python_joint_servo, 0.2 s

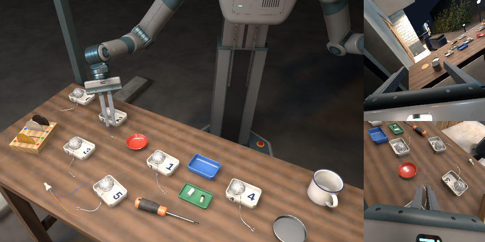R joints -22 31 37 113 -119 77 -36, 421 -535 57, 58 21 -79, 35 -94 0, 12. L joints -24 25 50 128 -78 68 -69, 414 418 285, 80 -57 -19, -59 -73 -34, 128. Torso joints 812. Base. Camera 1244 -219 817, -75 -4 -67, -6 100 0
right.servo_j([-0.377, 0.536, 0.639, 1.974, -2.076, 1.337, -0.628])
right.gripper.move(0.012)
left.servo_j([-0.425, 0.437, 0.874, 2.238, -1.362, 1.183, -1.198])
left.gripper.move(0.128)
torso.move(0.812)
base.move(0.000, 0.000, 0.000)

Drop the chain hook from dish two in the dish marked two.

right.servo_j([-0.351, 0.532, 0.607, 1.917, -2.090, 1.305, -0.660])
right.gripper.move(0.006)
